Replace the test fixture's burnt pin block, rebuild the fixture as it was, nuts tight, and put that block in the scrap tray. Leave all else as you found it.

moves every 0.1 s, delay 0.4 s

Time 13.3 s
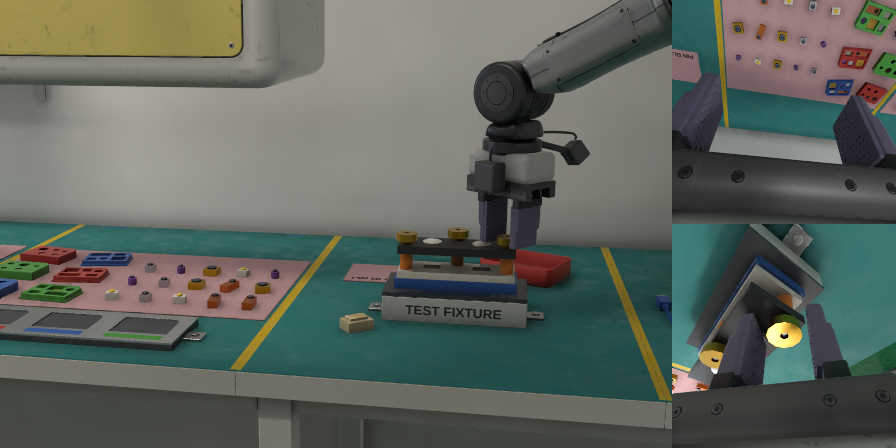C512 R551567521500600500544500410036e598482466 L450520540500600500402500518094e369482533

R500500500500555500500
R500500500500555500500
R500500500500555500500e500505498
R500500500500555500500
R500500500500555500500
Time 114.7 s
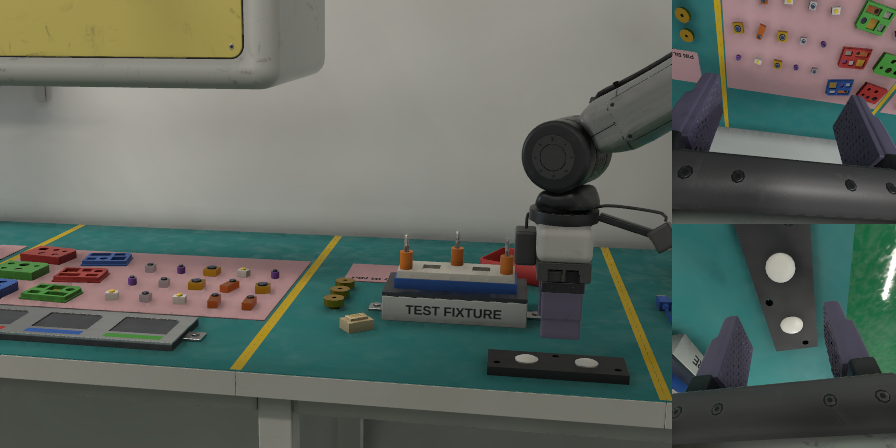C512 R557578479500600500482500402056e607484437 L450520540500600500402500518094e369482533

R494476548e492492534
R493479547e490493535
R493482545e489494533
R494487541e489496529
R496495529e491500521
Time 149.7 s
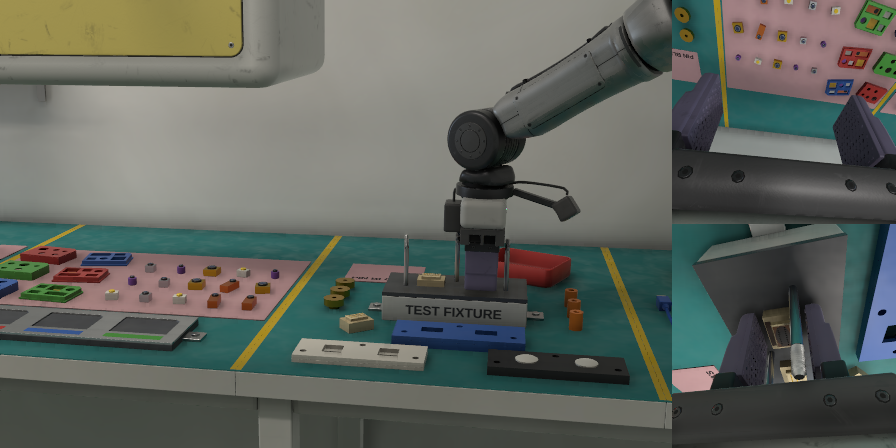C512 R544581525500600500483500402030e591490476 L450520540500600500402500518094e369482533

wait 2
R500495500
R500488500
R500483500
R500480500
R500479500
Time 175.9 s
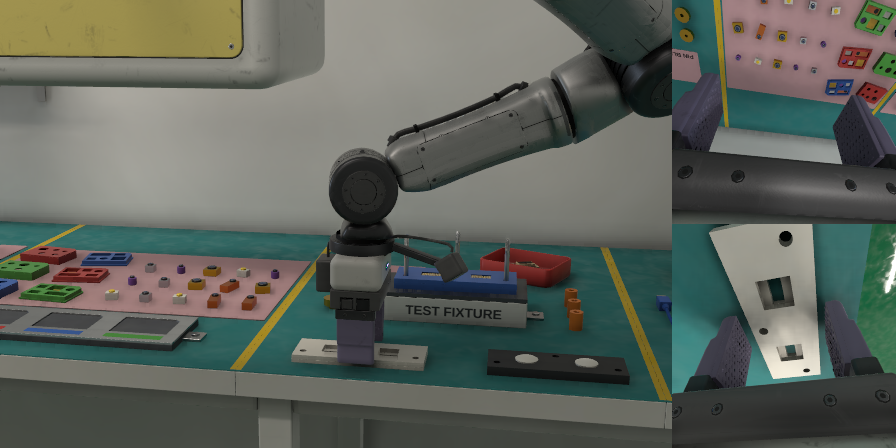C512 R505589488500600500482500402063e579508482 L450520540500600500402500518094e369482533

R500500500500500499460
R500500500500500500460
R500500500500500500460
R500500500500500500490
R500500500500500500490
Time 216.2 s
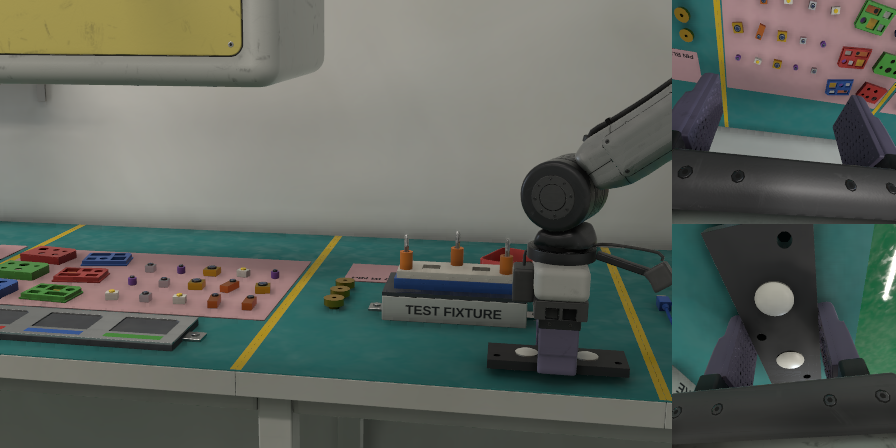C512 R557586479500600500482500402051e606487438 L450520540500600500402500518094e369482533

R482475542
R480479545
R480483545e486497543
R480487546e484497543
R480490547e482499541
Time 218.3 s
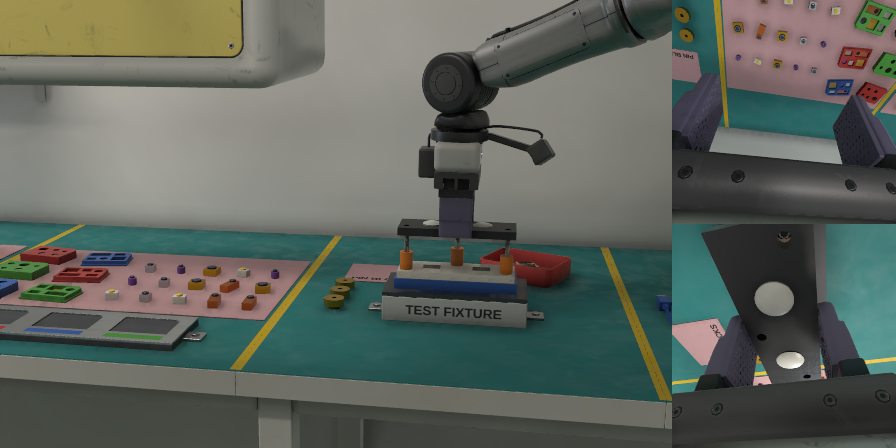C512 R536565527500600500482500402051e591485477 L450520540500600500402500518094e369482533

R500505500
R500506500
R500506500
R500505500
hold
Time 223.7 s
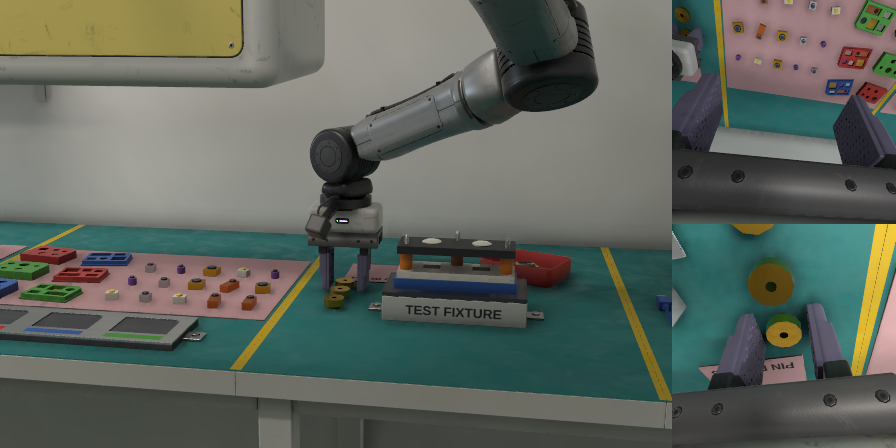C512 R502590552500600500402500518037e555509500 L450520540500600500402500518094e369482533

hold
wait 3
R500492500
R501484500500498500500
R502476499500490500500
R503472496500479500500e512478503
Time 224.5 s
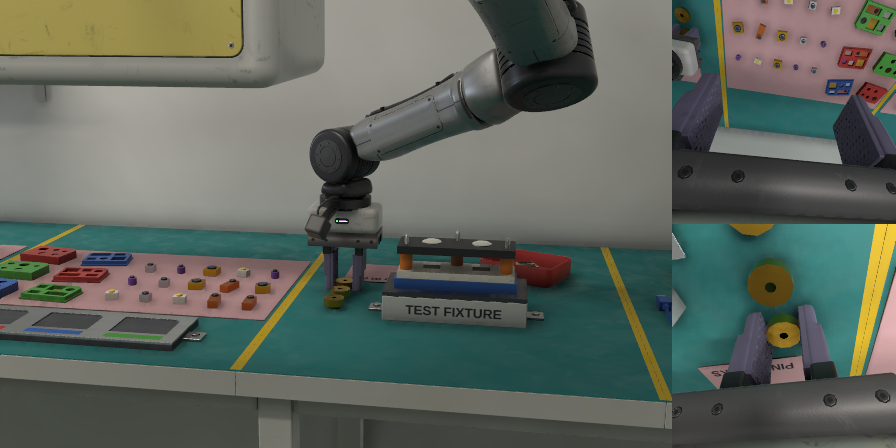C512 R502590552500600500402500518025e555509500 L450520540500600500402500518094e369482533

R505473493500464500500
R508478491500452500500
R508483489500448500500
R508486489500447500500e512483498
R507487490500446500500e510483499
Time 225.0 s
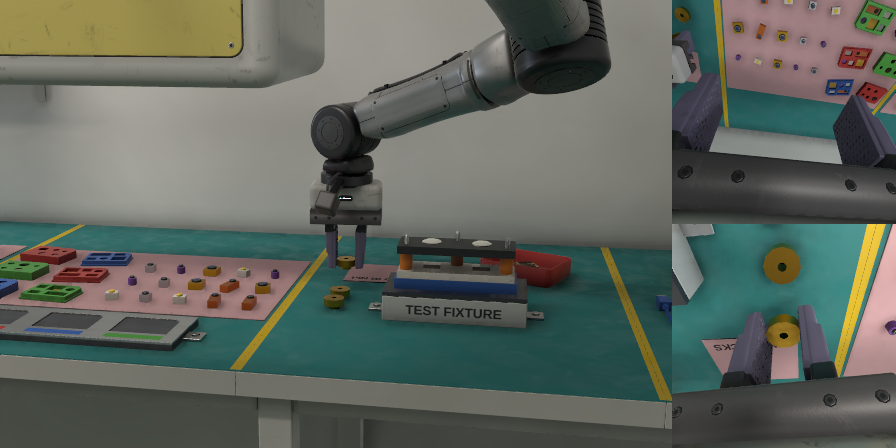C512 R502580551500600500400500502025e559503501 L450520540500600500402500518094e369482533

R507487491500446500500e510484498
R507489490500446500500e510486497
R508490490500446500500e509487497
R508491490500447500500e509489496
R508491490500446500500e509487496
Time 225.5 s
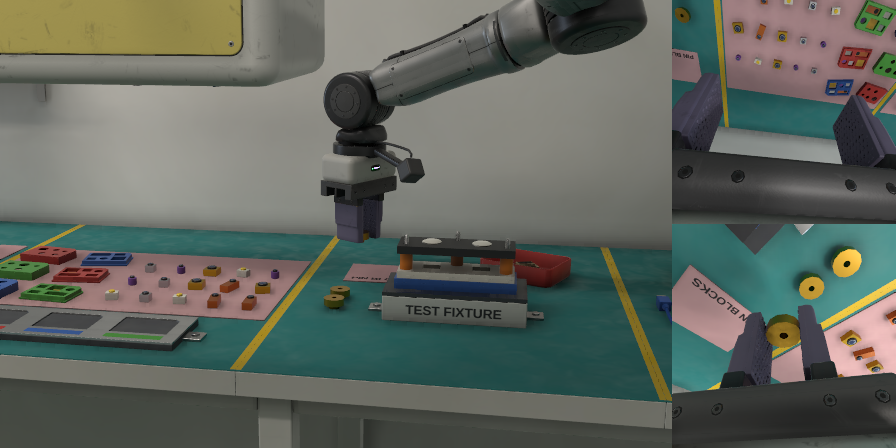C512 R506570546500600501442500418025e567493499 L450520540500600500402500518094e369482533

R507491490500446500500
R508491489500446500500
R508491489500446500500
R509492488500446500500e511486493
R510493486500447500500e509485494
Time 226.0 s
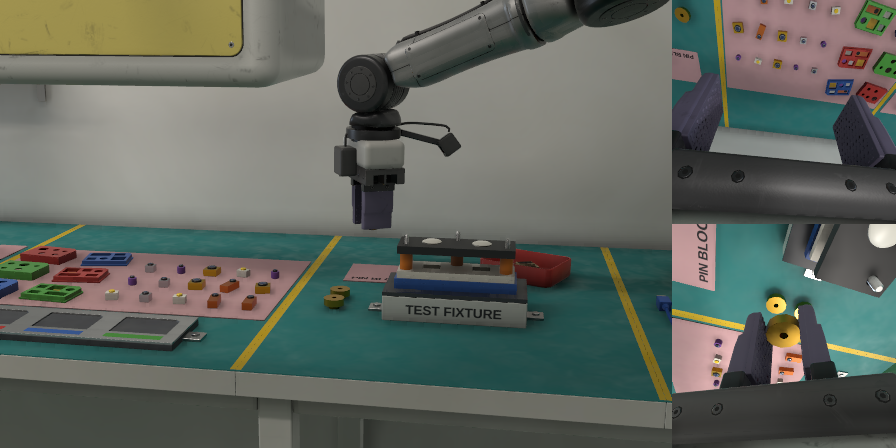C512 R511564540500600500549500413025e573484497 L450520540500600500402500518094e369482533

R511494485500447500500
R512497484500450500500
R512501483500456500500
R509505488500469500500
R505509494500482500500
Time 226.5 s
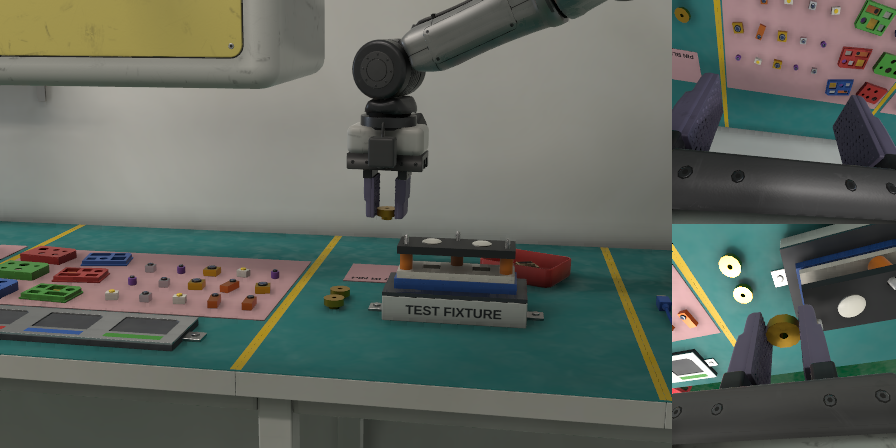C512 R515560533500600500599500486025e578479494 L450520540500600500402500518094e369482533

R501507498500491500500
hold
hold
hold
R500501501
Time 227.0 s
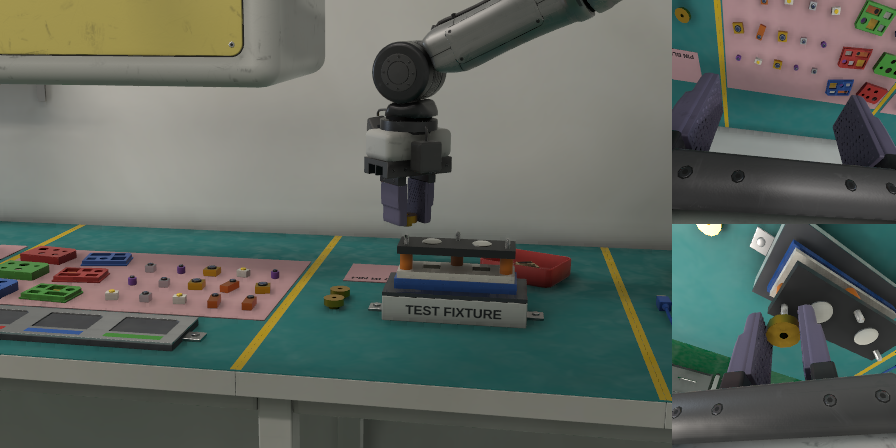C512 R521562526500600500585500553025e583477489 L450520540500600500402500518094e369482533

R500503501
R500504501
R500503500
R500504500
R500505500
R500505500
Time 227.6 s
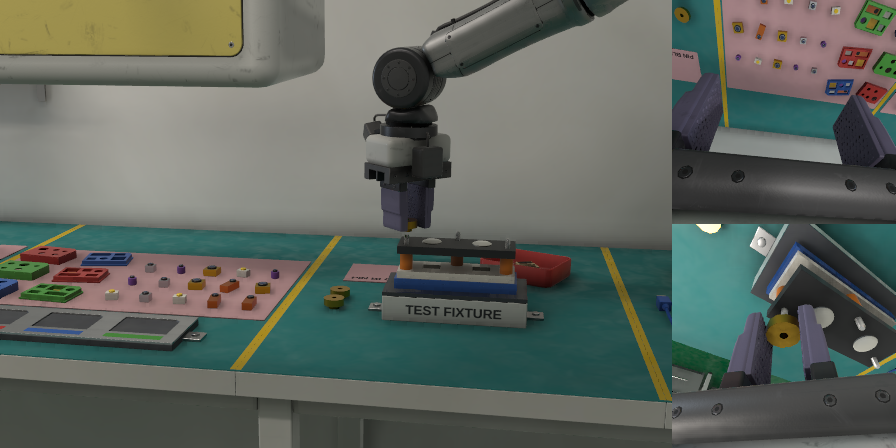C512 R521563527500600500584500555025e582478489 L450520540500600500402500518094e369482533

R500504500
R500503500
R500501500e498498502
hold
hold
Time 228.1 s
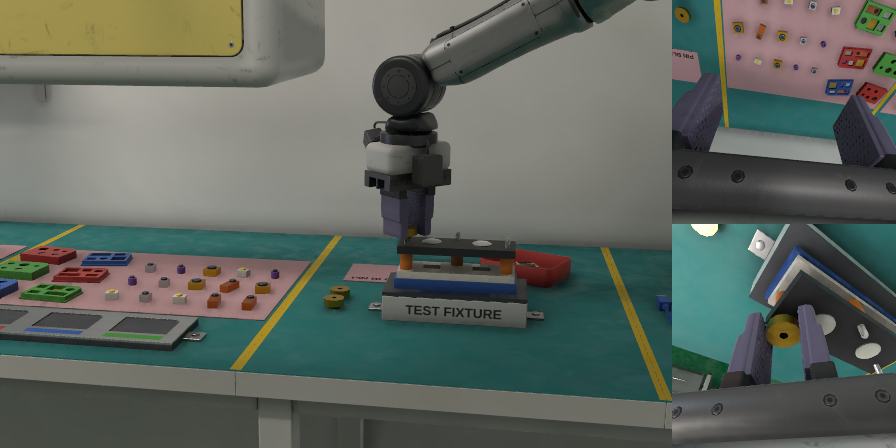C512 R521566527500600500584500555025e582480490 L450520540500600500402500518094e369482533

R500500500500524500500
R500500501500548500500
R500500501500557500500
R500500501500558500500e502507497
R500500501500557500500
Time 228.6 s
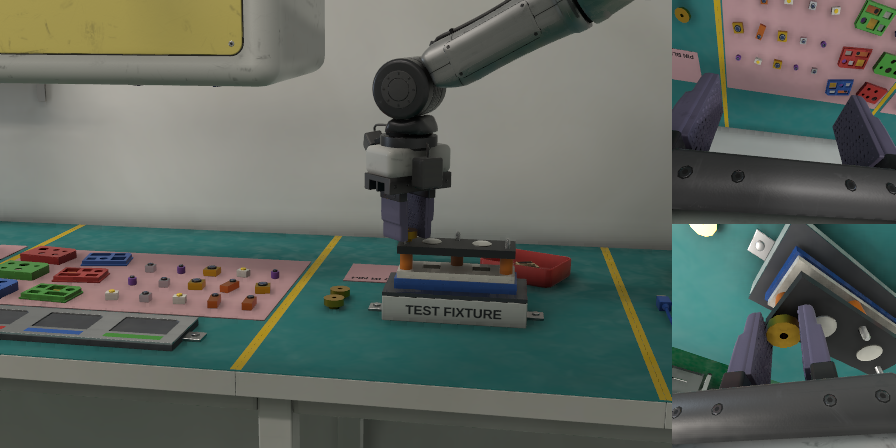C512 R521566527500600500586500551025e582480490 L450520540500600500402500518094e369482533

R500500501500557500500
R500500501500557500500
R500500501500558500500e502508496
R500500501500558500500
R501500501500558500500
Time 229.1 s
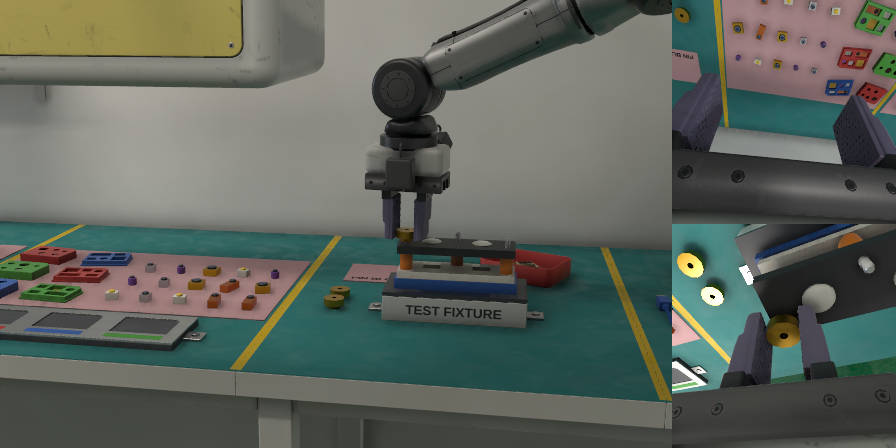C512 R521566527500600500591500458025e583484488 L450520540500600500402500518094e369482533

R501500500500557500500e501509496
R501500500500557500500
R501500500500557500500
R501500500500558500500e501508496
R501500500500558500500
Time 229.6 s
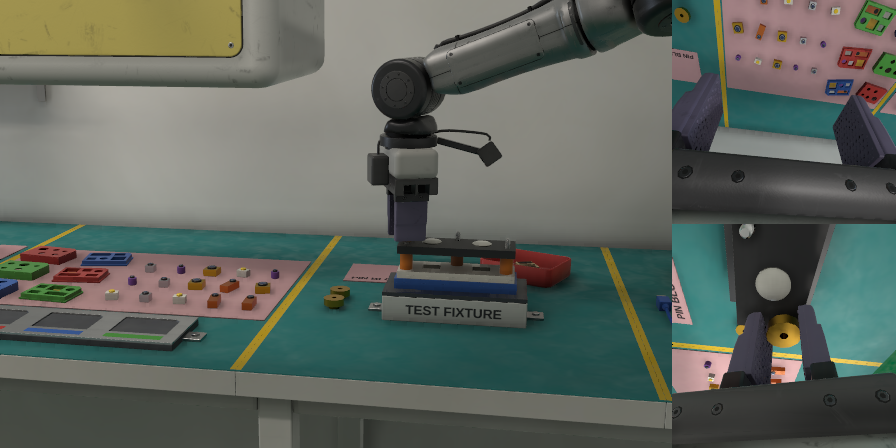C512 R521566527500600500494500400025e584490485 L450520540500600500402500518094e369482533

R500500500500557500500
R500500500500557500500e500509496
R500500500500557500500
R500500500500557500500
R500500500500558500500e500509496
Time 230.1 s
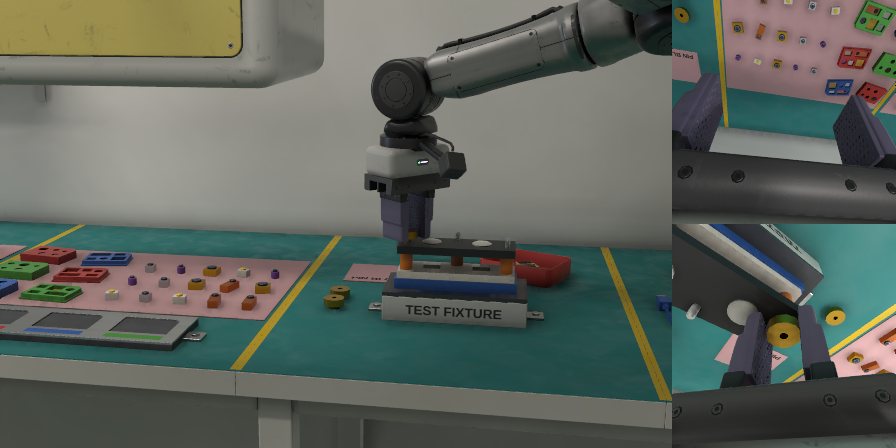C512 R521566527500600500409500459025e585495482 L450520540500600500402500518094e369482533

R500500500500558500500
R500500500500557500500
R500500500500557500500e500510495
R500500500500554500512
R500500500500534500500
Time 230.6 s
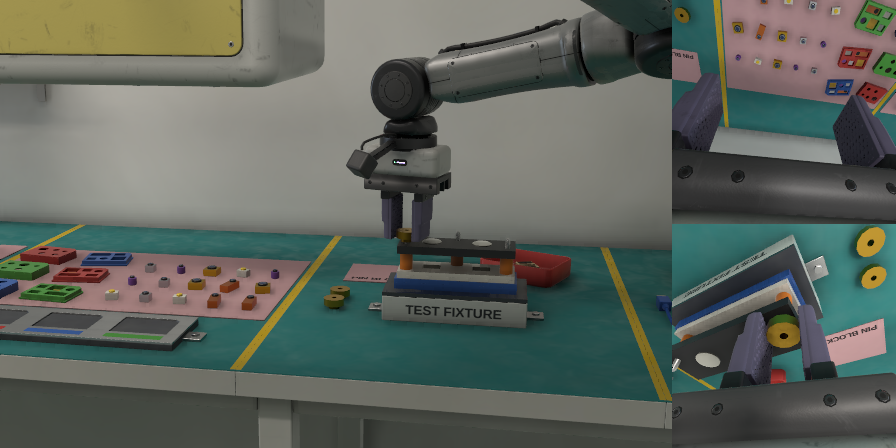C512 R521566527500600500421500562025e585501480 L450520540500600500402500518094e369482533

R500500500500512500500
hold
hold
hold
hold
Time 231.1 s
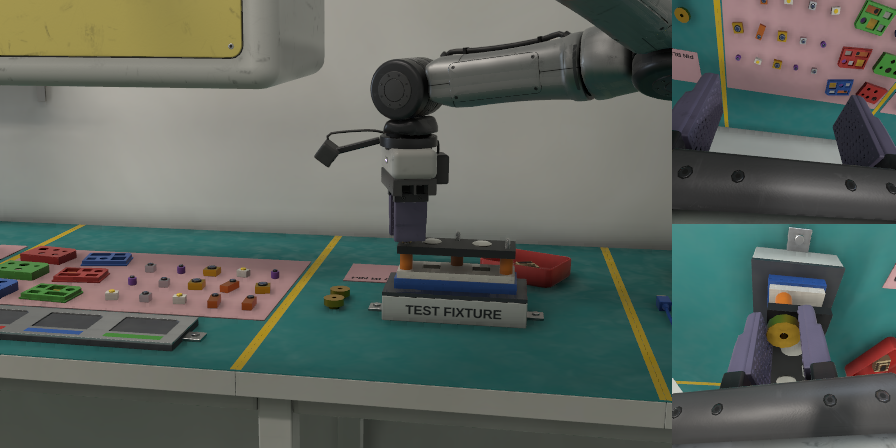C512 R521566527500600500494500600025e584505478 L450520540500600500402500518094e369482533

hold
R500500500500476501500
R500500500500452501500e501489505
R500499500500444500500
R500499500500443500500
R500500500500442500500
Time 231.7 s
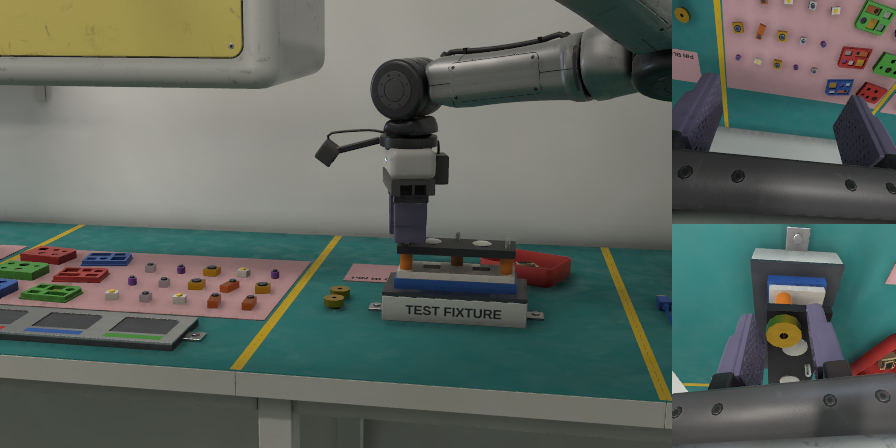C512 R521566527500600500489500599037e585504478 L450520540500600500402500518094e369482533

R500500500500443500500e500488506
R500500500500443500500
R500500500500443500500
R500500500500443500500e499489505
R500499500500443500500
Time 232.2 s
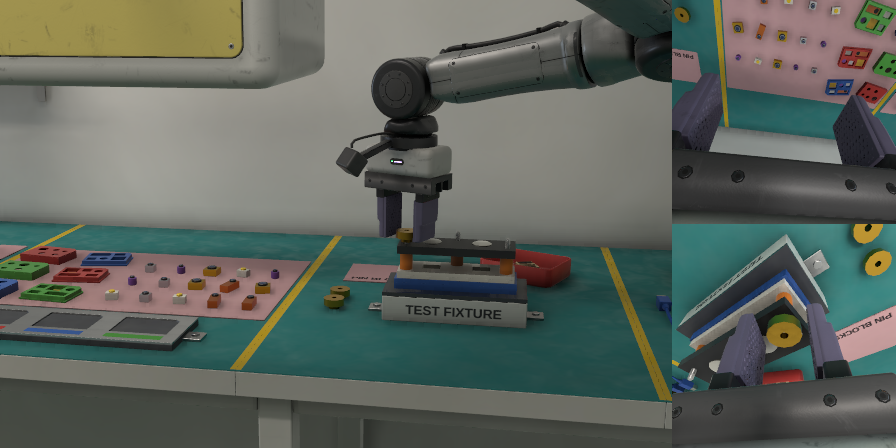C512 R521566527500600500408500538037e585498481 L450520540500600500402500518094e369482533

R500499501500443500500
R500500500500443500500
R500500499500442500500e498489506
R500500500500443500500
R500500501500443500500
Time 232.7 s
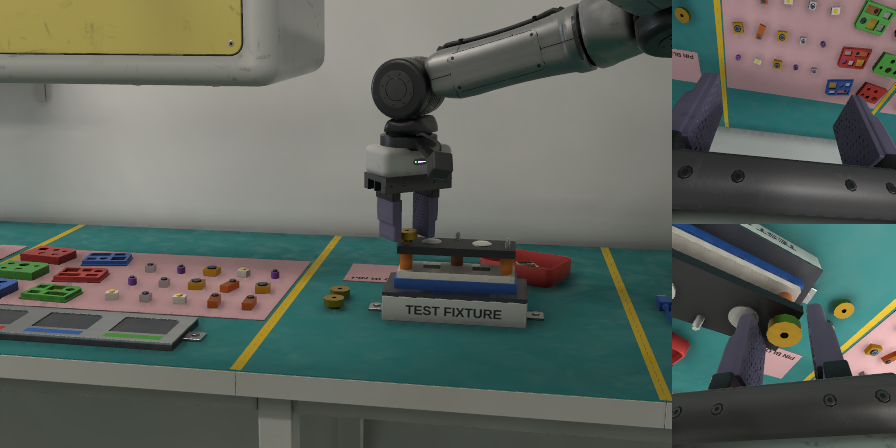C512 R521566527500600500423500437037e585493483 L450520540500600500402500518094e369482533

R500500500500443500500
R500500499500442500500e498489505
R500500500500443500500
R500499501500443500500
R500500500500443500500
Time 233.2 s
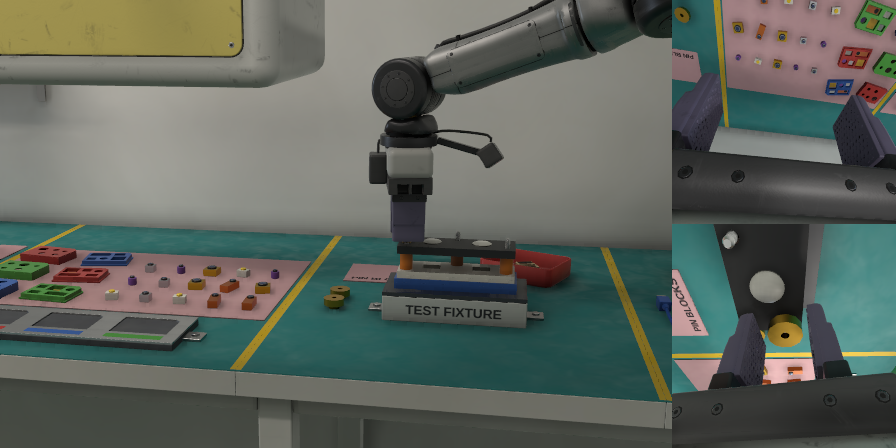C512 R521566527500600500510500400037e584489485 L450520540500600500402500518094e369482533

R500500499500443500500e497490505
R500500500500443500500
R500499501500443500500
R500500500500447500478e497492504
R500500499500467501500
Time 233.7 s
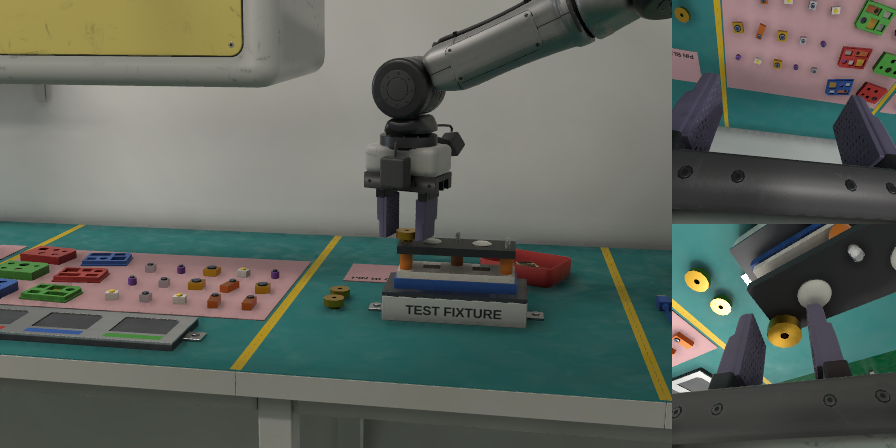C512 R521566527500600500593500462037e583484488 L450520540500600500402500518094e369482533

R500499500500488501500
R500500500500498500500
R500500500500504500500
R500500500500525500500
R500500500500546499500
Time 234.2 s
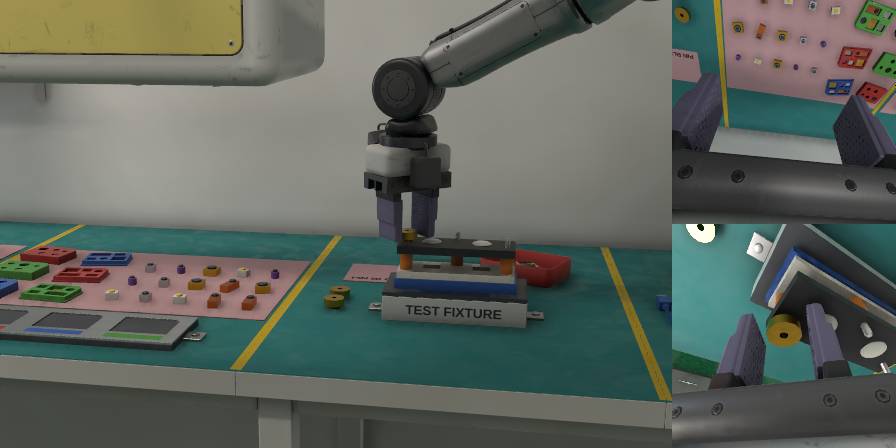C512 R521566527500600500586500552037e582479490 L450520540500600500402500518094e369482533

R500500500500556500500e501506498
R500501500500557500500
R500501500500557500500
R500501500500558500500
R500501500500558500500
